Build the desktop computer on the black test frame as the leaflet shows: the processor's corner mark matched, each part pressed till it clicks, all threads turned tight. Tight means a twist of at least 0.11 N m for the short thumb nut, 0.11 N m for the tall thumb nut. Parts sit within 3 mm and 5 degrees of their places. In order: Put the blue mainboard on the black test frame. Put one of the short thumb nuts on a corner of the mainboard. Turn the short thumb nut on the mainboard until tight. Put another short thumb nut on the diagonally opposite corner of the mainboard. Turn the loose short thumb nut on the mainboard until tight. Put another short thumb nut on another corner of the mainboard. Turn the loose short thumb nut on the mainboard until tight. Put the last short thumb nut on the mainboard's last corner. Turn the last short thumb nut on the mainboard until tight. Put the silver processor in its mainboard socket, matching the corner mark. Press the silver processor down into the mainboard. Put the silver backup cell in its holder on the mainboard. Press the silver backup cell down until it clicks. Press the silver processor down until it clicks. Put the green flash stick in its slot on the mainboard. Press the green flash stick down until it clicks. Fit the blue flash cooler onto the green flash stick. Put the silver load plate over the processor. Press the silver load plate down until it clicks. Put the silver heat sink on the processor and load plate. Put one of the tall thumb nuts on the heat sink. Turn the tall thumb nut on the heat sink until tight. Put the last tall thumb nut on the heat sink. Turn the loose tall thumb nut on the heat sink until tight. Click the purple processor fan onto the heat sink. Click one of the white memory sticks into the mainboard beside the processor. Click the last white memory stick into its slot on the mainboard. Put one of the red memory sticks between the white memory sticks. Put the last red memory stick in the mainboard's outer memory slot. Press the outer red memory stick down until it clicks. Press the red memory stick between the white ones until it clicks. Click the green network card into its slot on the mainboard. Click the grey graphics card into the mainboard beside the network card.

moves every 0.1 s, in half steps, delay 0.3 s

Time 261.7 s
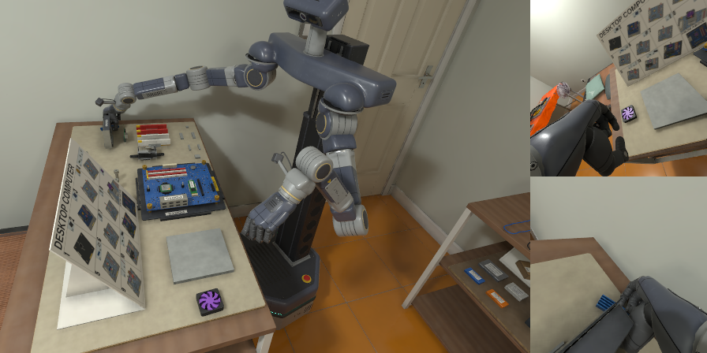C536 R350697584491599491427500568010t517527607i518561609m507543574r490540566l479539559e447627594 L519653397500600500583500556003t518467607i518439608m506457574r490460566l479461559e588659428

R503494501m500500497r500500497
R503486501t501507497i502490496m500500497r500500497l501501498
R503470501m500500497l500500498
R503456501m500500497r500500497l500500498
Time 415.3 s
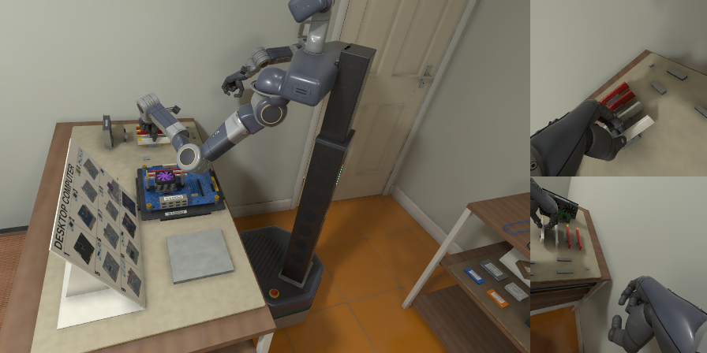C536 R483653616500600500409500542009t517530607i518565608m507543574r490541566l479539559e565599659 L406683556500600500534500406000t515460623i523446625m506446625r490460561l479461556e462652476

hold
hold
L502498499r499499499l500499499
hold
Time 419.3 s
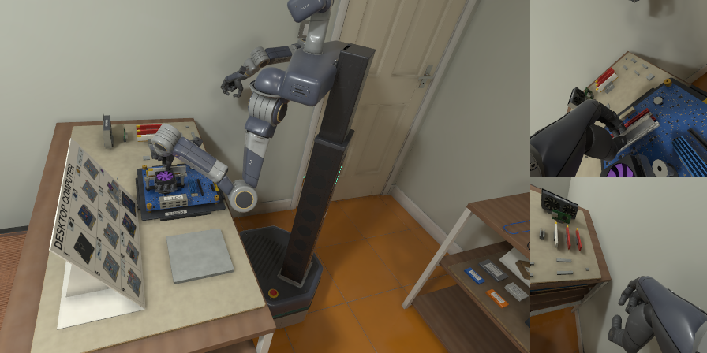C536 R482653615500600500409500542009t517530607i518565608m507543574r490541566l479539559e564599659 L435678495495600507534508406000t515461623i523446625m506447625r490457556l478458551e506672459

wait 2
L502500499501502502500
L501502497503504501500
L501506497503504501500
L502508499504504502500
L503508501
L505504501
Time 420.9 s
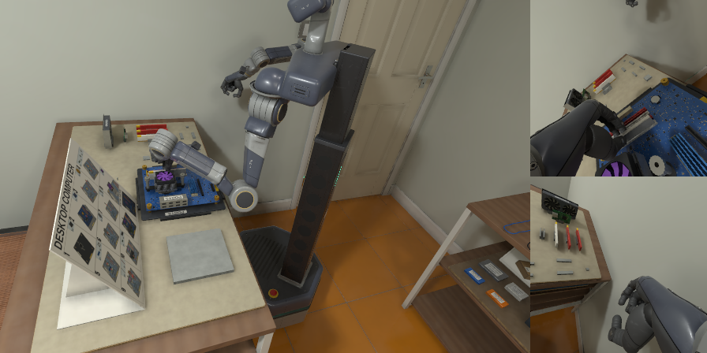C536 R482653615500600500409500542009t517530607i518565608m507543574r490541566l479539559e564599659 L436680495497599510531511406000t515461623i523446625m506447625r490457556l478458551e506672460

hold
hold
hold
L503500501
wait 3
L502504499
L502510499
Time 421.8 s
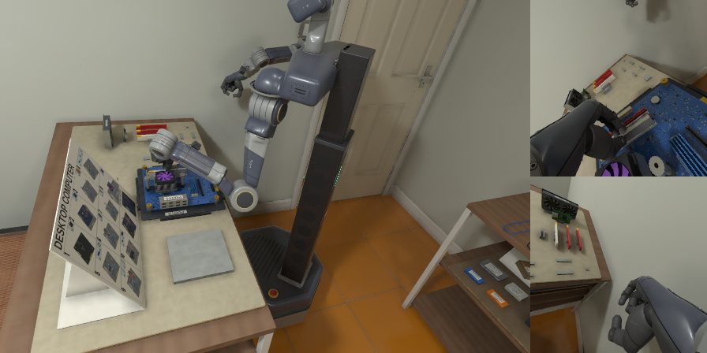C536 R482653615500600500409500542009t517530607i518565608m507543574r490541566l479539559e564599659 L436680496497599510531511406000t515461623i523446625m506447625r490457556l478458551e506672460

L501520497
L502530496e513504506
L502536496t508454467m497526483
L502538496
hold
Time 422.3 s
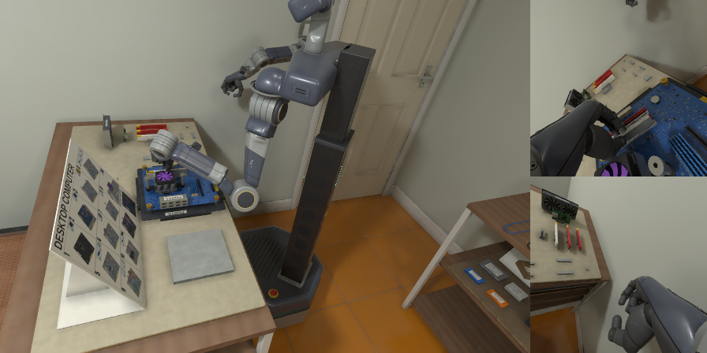C536 R482653616500600500409500542009t517530607i518565608m507543574r490541566l479539559e564599659 L436681496496599511531512406000t515460623i523446625m506447625r490457556l478458551e507672460

L501536497
L501532497
L499524498
L500512500
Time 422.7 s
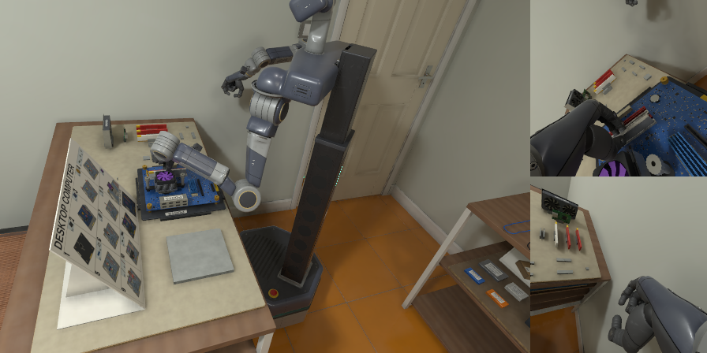C536 R483653616500600500409500542009t517530607i518565608m507543574r490541566l479539559e564599659 L436681495495599511531512406000t515460623i524446625m507446625r490457556l478458551e508672460

L500500500
L500496500
L500496500
hold
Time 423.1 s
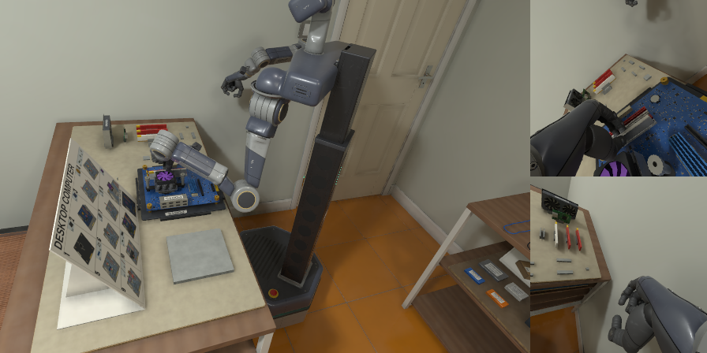C536 R482653615500600500409500542009t517530607i518565608m507543574r490541566l479539559e564599659 L436681495497599510531511406000t515460623i524446625m507446625r490457556l478458551e507672459

hold
L500496500
hold
hold
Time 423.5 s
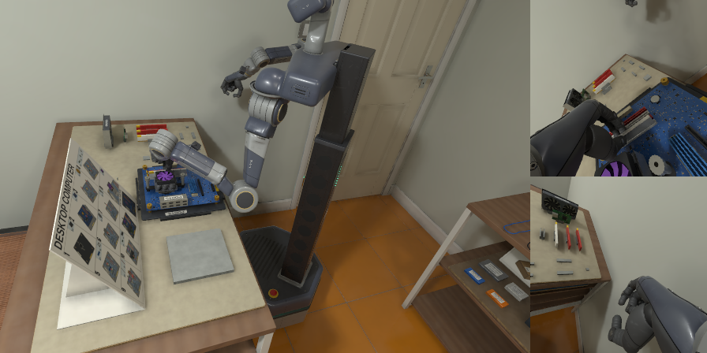C536 R482653615500600500409500542009t517530607i518565608m507543574r490541566l479539559e564599659 L436681496497599510531511406000t516461623i524446625m507447625r490457556l478458551e507672459

Lt503473488i497514494m498514493
Lt500501500i500501500m500501500
Lt500501500i500499500m502499500
Lt500502500i500497500m504497500
Lt500502499i500496499m501496499
Lt500503500i500495500m500494500r500501502l500501501
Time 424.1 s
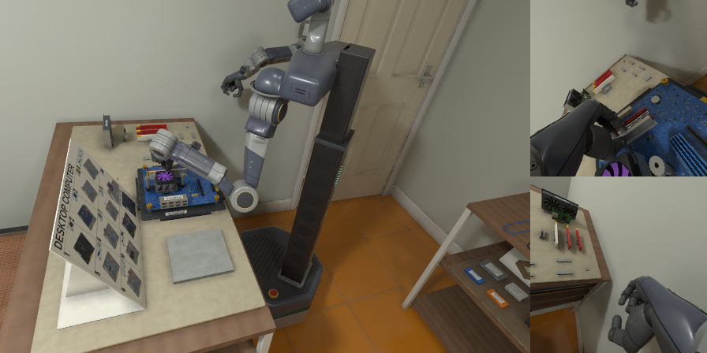C536 R482653615500600500409500542009t517530607i518565608m507543574r490541566l479539559e564599659 L435680496497599510531511406003t516464624i524445626m505446626r490457556l478458551e506672459

Lt500503500m500495500r500500504l501502505
Lt499503501r500501504l500501503
L503494498t499503501r500502506l501501505
L503484498t499503501r500502505l501501504
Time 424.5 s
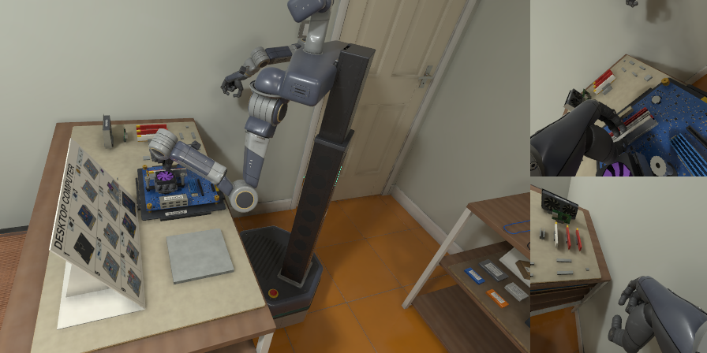C536 R482653615500600500409500542009t517530607i518565608m507543574r490541566l479539559e564599659 L435680496497599510531511406011t516466623i524440625m507440626r490458558l478459553e506672459

L502476499r500501504
L502474499t500499500l500501502
L502480499r500500502
Ll500500501
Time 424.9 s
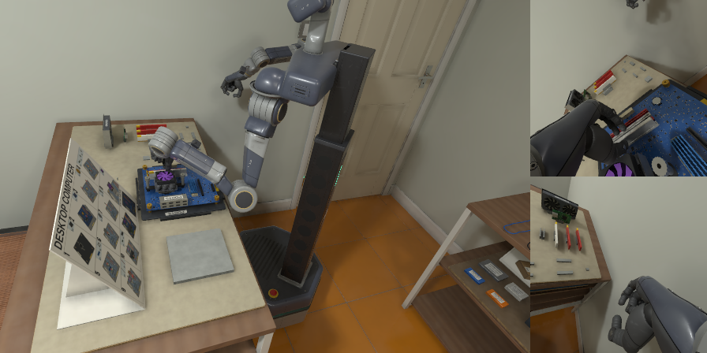C536 R482653615500600500409500542009t517530607i518565608m507543574r490541566l479539559e564599659 L436677496497599510531511406014t515469624i524440626m507439626r490460564l479461558e505671458

hold
hold
hold
hold
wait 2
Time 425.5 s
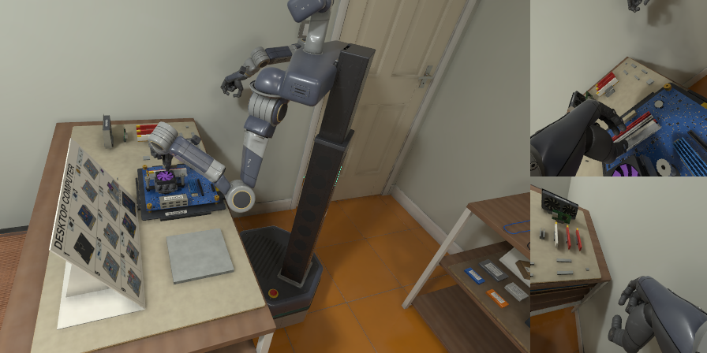C536 R482653615500600500409500542009t517530607i518565608m507543574r490541566l479539559e564599659 L436675496497599510531511406013t515467624i524440626m507439626r490460566l479461559e504670456

L493498516t500502500i500497500m500498500
L484496535499500498500
L469496565497498499500
L458494593497498499500
L450494607496498500500e422472502
L447494614496498500500
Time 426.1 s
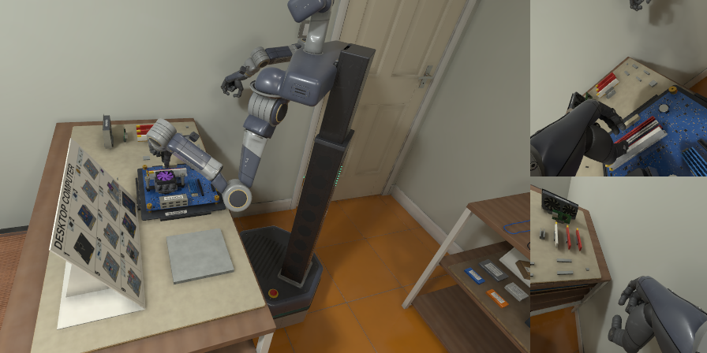C536 R482653615500600500409500542009t517530607i518565608m507543574r490541566l479539559e564599659 L432674503498600509532510406017t515469624i524437626m507437626r490460566l479461559e498669456

L448492615496498500500
L448492615496498500500
L445492615497498499500
L445492615497498499500
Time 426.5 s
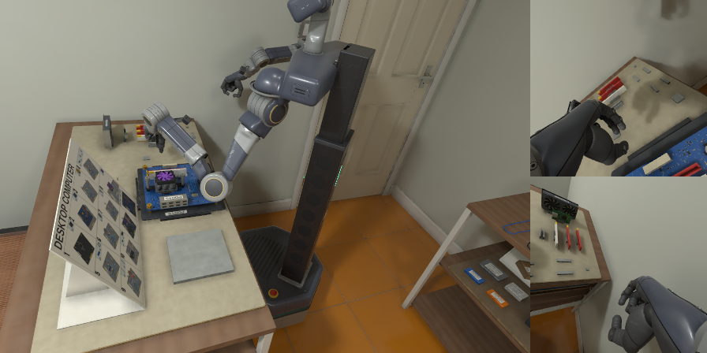C536 R482653615500600500409500542009t517530607i518565608m507543574r490541566l479539559e564599659 L420673528499600505533505406017t515469624i524437626m507437626r490460566l479461559e480662460

L447492614496498500500
L449498610e435446574
L461520586498498501500
L475544555
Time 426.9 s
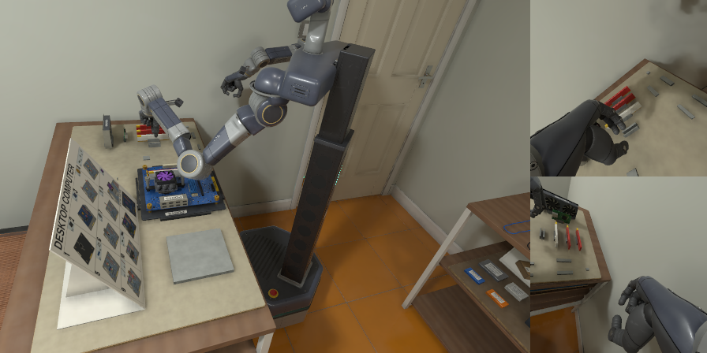C536 R482653615500600500409500542009t517530607i518565608m507543574r490541566l479539559e564599659 L409672553501600501534501406017t515469624i524437626m507437626r490460566l479461559e461651474

L488544526
L497530507
L501514497
hold
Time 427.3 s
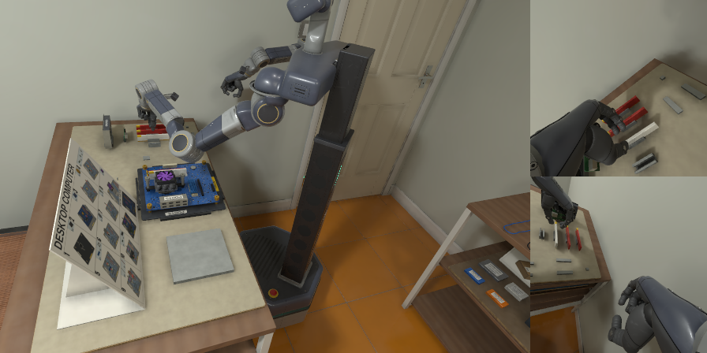C536 R482653616500600500409500542009t517530607i518565608m507543574r490541566l479539559e564599659 L403679567501600500535500406017t515469624i524437626m507437626r490460566l479461559e457647484

hold
hold
hold
hold
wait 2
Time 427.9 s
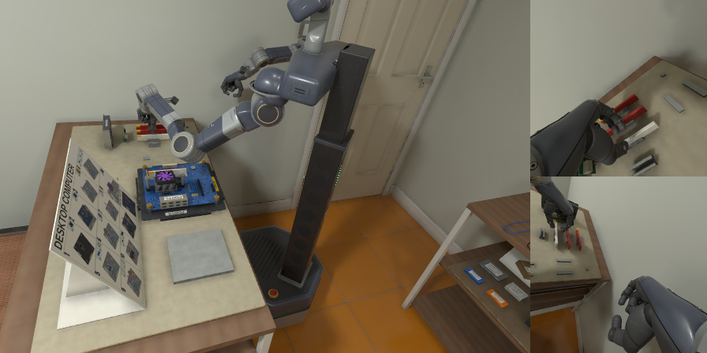C536 R482653616500600500409500542009t517530607i518565608m507543574r490541566l479539559e564599659 L402681567500600500535500406017t515469624i524437626m507437626r490460566l479461559e457648484

L502504499
L502510496
L502520496
L501526497
L502522499
L502514499
L502506499
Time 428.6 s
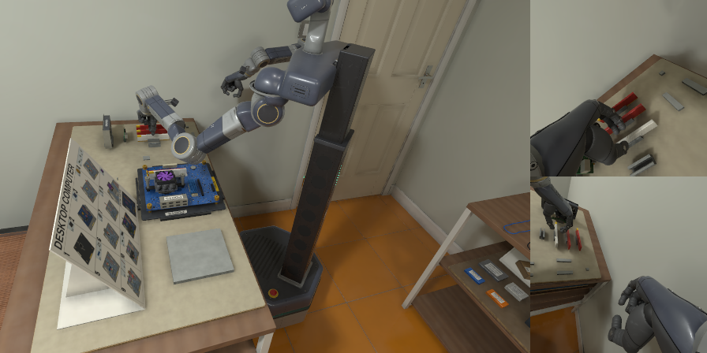C536 R482653616500600500409500542009t517530607i518565608m507543574r490541566l479539559e564599659 L403684567500600500535500406017t515469624i524437626m507437626r490460566l479461559e458649484

hold
hold
hold
hold
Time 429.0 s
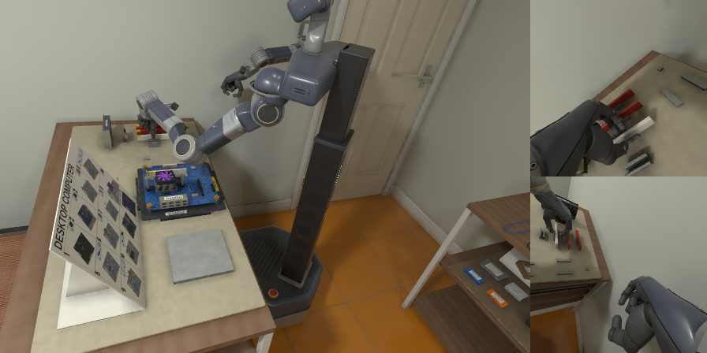C536 R482653616500600500409500542009t517530607i518565608m507543574r490541566l479539559e564599659 L402687567500600500535500406017t515469624i524437626m507437626r490460566l479461559e459650484

Lt500495500i500506500m500506500
hold
Lt500495500i500506500m500506500
Lt500495500i500506500m500506500
Lt500496500i500506500m500506500
Lt500499500m500504500
Lt502479491i497510495m499509494r500500498l500500499
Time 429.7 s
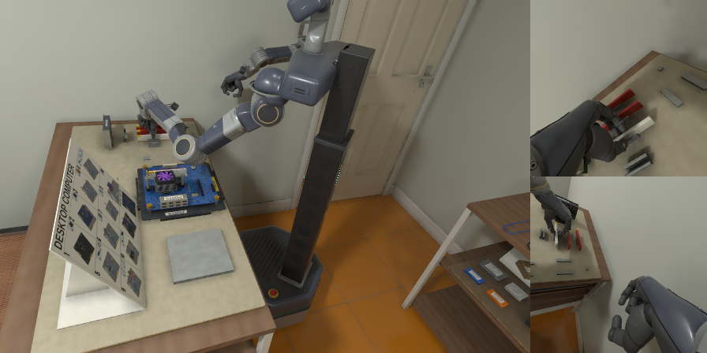C536 R482653616500600500409500542009t517530607i518565608m507543574r490541566l479539559e564599659 L402687567500600500535500406006t515464624i524443626m507443626r490460566l479461559e459650484

Lt506461478i495518490m498518488r500500497l501500497
Lt509450464i493525485m497524482
Lt509453466r500500497l501499497
L502492496t509453467i494527485m498526483r500500497
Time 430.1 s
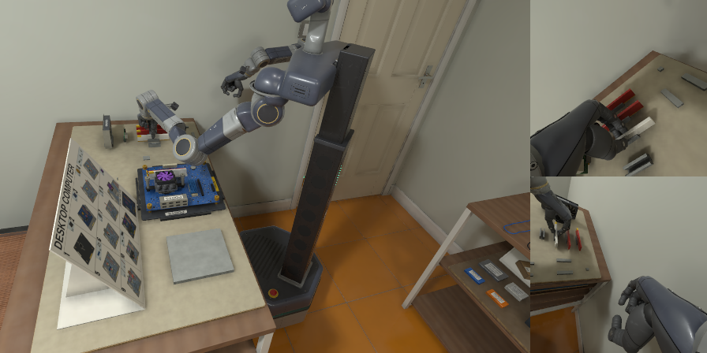C536 R482653616500600500409500542009t517530607i518565608m507543574r490541566l479539559e564599659 L402687567500600500535500406001t515462624i524446626m507446626r490459565l478461559e459650484

L502482496m497526482r500500497l500500498
L505464490i493527485r500500497l500500498
L512446474
L523446453501500502500r500499497l500499498
